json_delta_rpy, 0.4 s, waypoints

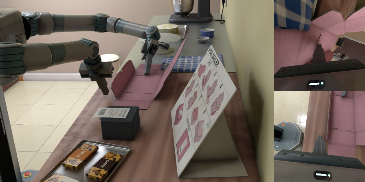R 557 -67 37, 4 50 -87, 100 -2 3, 0. L 680 226 18, 1 -84 -55, 49 -47 73, 0. Base. Camera 1027 -1434 619, -22 90 -38, 98 21 -6

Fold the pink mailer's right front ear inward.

{"right": {"position": {"x": 14.4, "y": -0.5, "z": -3.2}, "rotation": {"roll": 0.1, "pitch": 0.6, "yaw": 0.7}}, "left": {"position": {"x": -2.4, "y": 0.0, "z": -19.6}, "rotation": {"roll": 1.9, "pitch": 1.3, "yaw": -0.1}}, "base": {"forward": -0.1, "left": -0.1, "turn_left": 0.0}}
